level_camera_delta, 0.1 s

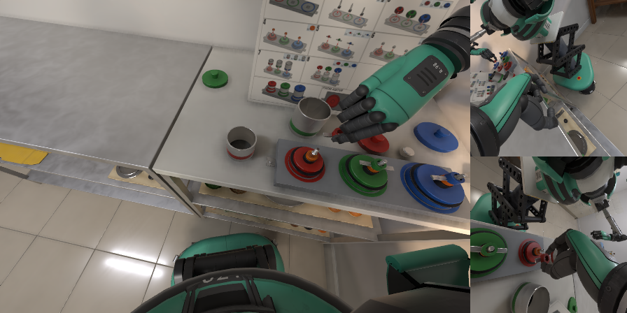R 211 227 186, -21 95 22, -68 1 -73, 10, tips 15 30 124, 15 64 125, 7 45 63, -10 43 56, -22 41 51. L -427 241 142, 1 100 1, -88 0 47, 21, tips 16 -22 106, 17 -73 108, 6 -44 74, -9 -40 66, -21 -39 59. Base. Camera 352, 3 87 49, 100 -4 0

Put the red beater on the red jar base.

R474505487500494501490t501508498i501492498m500500500r500500500l500500500 L500500500500500500501t500501500i500500499m500500500l500500500 B500500500
